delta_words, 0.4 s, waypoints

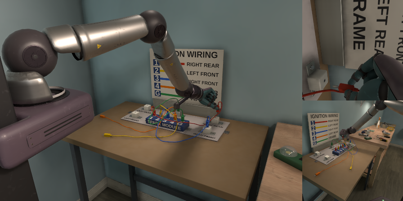R 297 409 1026, 76 65 -9, 20 -11 97, 0, tips 15 40 124, 16 62 126, 6 45 62, -10 42 56, -22 42 51. Base. Camera 503, -2 33 94, 100 5 0

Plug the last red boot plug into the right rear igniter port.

R left 7 down 9 away 7 tipnear 1 ccw 4 open 1t502515495i502485495m500500500r500500500l501498501 B500500500
